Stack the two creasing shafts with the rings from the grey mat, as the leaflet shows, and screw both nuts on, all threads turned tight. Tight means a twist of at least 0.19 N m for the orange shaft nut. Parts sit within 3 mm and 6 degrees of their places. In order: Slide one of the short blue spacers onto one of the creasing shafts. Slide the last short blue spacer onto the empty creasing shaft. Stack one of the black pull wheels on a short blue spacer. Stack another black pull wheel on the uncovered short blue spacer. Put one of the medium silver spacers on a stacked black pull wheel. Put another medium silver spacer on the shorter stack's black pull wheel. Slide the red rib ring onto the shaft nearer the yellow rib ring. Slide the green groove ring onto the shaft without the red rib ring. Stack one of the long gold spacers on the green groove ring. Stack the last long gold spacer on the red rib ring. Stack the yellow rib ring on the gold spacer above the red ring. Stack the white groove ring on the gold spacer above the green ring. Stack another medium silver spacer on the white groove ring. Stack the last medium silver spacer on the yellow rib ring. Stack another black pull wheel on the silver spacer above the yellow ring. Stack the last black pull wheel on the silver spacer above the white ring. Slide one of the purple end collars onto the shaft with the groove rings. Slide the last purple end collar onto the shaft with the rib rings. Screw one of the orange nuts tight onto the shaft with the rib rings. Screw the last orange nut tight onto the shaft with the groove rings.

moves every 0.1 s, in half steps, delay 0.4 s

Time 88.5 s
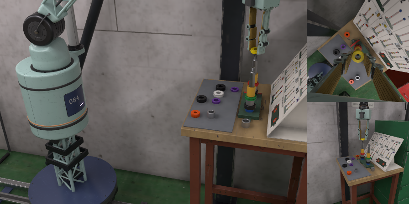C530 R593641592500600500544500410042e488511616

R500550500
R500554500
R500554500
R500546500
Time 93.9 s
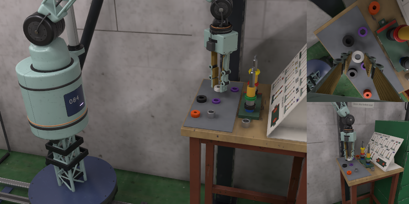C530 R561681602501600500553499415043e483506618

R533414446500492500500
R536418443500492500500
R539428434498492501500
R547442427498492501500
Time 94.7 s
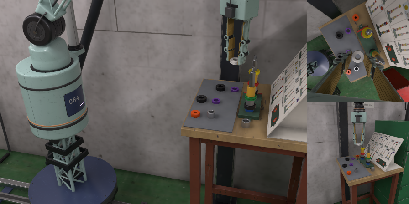C530 R574643580499600501562501422043e477502608

R512506479496498498500
hold
R500500500
hold
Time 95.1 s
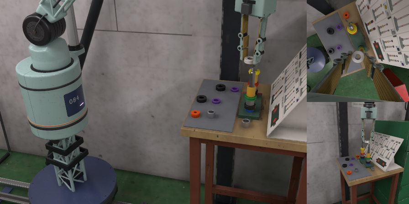C530 R583640565499600502565502424043e482510601

R500504500
R500516500
R500530500
R500538500
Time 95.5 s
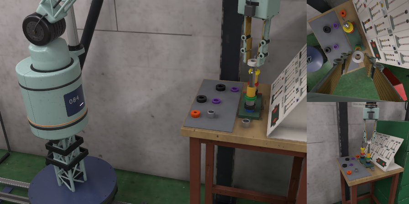C530 R584640563500600500566500425043e482509601

R500538500
R500544500
R500550500
R500554500
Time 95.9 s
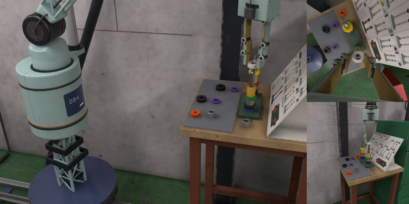C530 R584645563499600500566500425043e484511600

R500554500
R500546500
R500530500
hold
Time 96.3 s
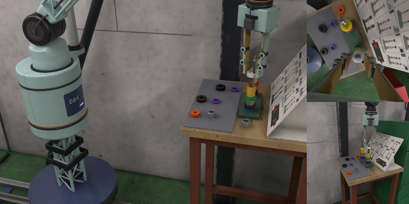C530 R584655563499600500566500425043e487515599

R500504500
hold
hold
R500500500500500500515
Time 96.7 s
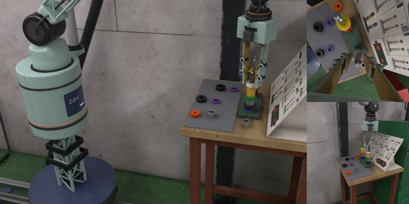C530 R584663563500600500566500425043e489518598

hold
hold
hold
hold
hold
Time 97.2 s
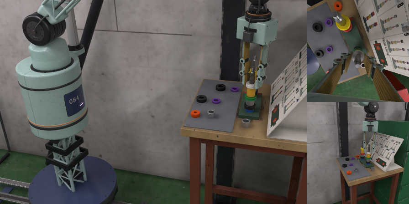C530 R584663563500600500566500425043e489518598

R489498491
R469494473
R457506452
R460534435
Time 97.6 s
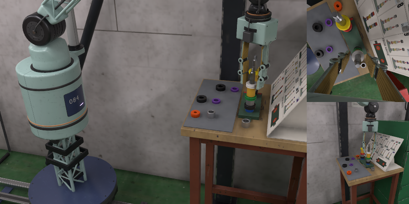C530 R584663563500600500566500425058e489518598

R474566430501500502490
R492582435
R500574451
R503558466
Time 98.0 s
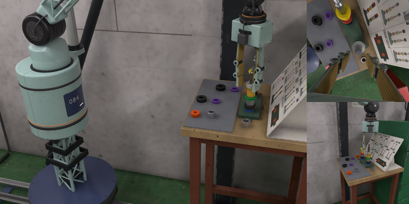C530 R576666554500600500566500425058e486516593

R502532479
R502512492
hold
R501498502
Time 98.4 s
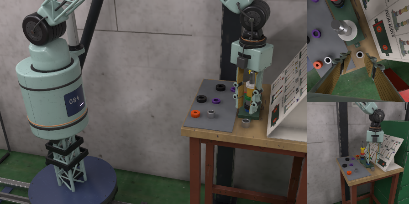C530 R575682543499600501566502425048e491527584

hold
R500510500
R500526500
R500540500
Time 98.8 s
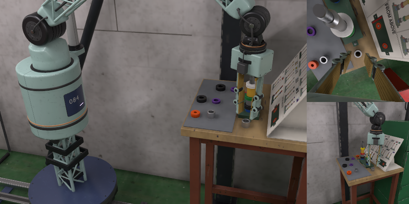C530 R576683542499600500566501425048e491528583

R500542500
R498534501
R500526500
R500514500
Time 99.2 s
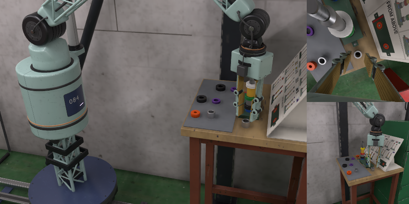C530 R576688542499600500566501425048e493530582

hold
hold
hold
R500500500500500500477
